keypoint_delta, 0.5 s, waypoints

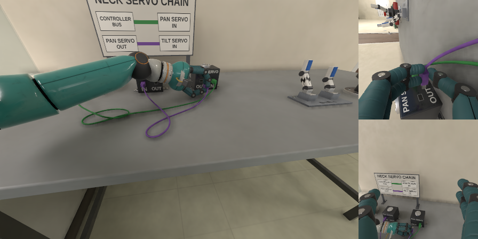R 225 -285 278, -34 7 94, 94 -2 35, 126, tips 0 -75 146, 12 74 147, -12 74 147. L 99 138 445, 89 31 34, -31 95 -4, 5, tips 0 23 146, 12 2 137, -12 -1 139. Base. Head 14 33. Camera 187, 0 55 84, 100 0 0

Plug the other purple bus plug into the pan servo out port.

R500500500 L496498515501495504498504503t500478491i500513490m500515490 B500500500
